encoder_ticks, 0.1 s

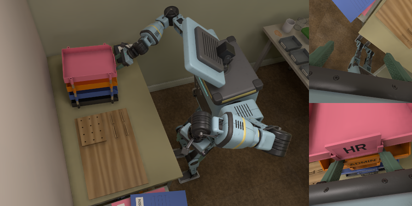R joints 90 82 -88 123 33 -48 67, 514 -413 249, 80 -5 -60, -6 -100 0, 73. L joints 10 136 28 95 139 -101 50, 358 371 569, 1 -1 -100, 45 -89 1, 110. Torso joints 488. Base. Camera 712 762 1611, -22 -51 -83, -96 28 8
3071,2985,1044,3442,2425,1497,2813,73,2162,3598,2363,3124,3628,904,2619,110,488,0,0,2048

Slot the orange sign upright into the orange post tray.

3062,2978,1041,3434,2412,1503,2821,63,2161,3599,2363,3124,3628,904,2619,110,488,0,0,2048
